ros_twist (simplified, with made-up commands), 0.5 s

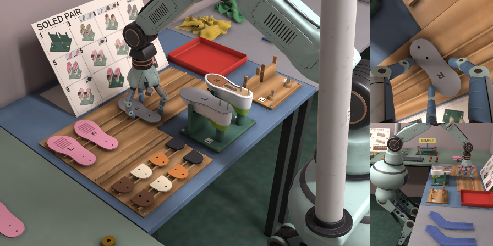R 553 65 21, 0 0 -100, 90 44 0, 80, tips 0 -48 147, 41 24 147, -41 24 147. Base. Camera -301 861 849, 52 -60 -61, -75 -66 1

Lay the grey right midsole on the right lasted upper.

twist: {linear: {x: 0.000, y: 0.000, z: 0.000}, angular: {x: 0.00, y: 0.00, z: 0.00}}
gripper: {position: 0.056}
thumb: {thumb_x: 0.000, thumb_y: 0.035, thumb_z: 0.000}
index: {index_x: -0.008, index_y: -0.004, index_z: -0.002}
middle: {middle_x: 0.028, middle_y: -0.017, middle_z: 0.000}
cmd_vel: {linear: {x: 0.000, y: 0.000}, angular: {z: 0.000}}
